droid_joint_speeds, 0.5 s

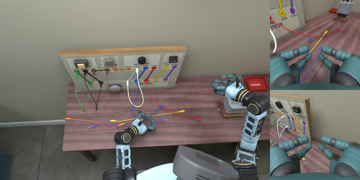R joints 20 29 18 133 59 -90 85, 502 -255 1136, 79 44 -43, 48 -88 0, 25, tips 19 -21 109, 19 21 110, -19 17 131, -19 -16 131. L joints -22 -3 -3 129 48 -65 33, 415 53 879, 56 -72 -41, -79 -61 0, 25, tips 19 20 109, 19 -21 109, -19 -17 131, -19 17 131. Torso joints 688. Base. Camera 29 167 1996, 46 -3 -89, -6 -100 0

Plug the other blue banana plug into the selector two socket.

[-0.08, 0.00, 0.21, 0.05, 0.15, -0.08, -0.06, 0.77, 0.000, 0.000, 0.000, 0.000, 0.000, 0.000, 0.000, 0.000, 0.000, 0.000, 0.000, 0.000, 0.37, -0.09, -0.07, -0.46, -0.14, 0.17, 0.06, 0.77, 0.000, 0.000, 0.000, 0.000, 0.000, 0.000, 0.000, 0.000, 0.000, 0.000, 0.000, 0.000, 0.000, 0.000, 0.000, 0.000]
